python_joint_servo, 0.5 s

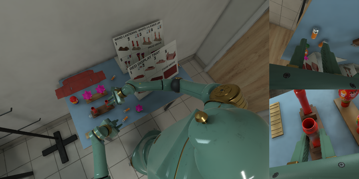R joints 38 20 -55 75 -128 42 -42, 535 -9 90, 40 68 -61, 86 -51 0, 21. L joints 26 25 -43 92 -138 86 94, 389 52 73, -8 -63 -78, 99 -11 -1, 29. Torso joints 429. Base. Camera 223 131 997, 23 -34 -91, -78 -62 3
right.servo_j([0.661, 0.345, -0.958, 1.316, -2.232, 0.728, -0.728])
right.gripper.move(0.021)
left.servo_j([0.452, 0.432, -0.757, 1.604, -2.408, 1.496, 1.633])
left.gripper.move(0.029)
torso.move(0.429)
base.move(0.000, 0.000, 0.000)

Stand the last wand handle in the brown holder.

right.servo_j([0.652, 0.340, -0.958, 1.297, -2.213, 0.710, -0.750])
right.gripper.move(0.042)
left.servo_j([0.448, 0.403, -0.767, 1.563, -2.415, 1.471, 1.623])
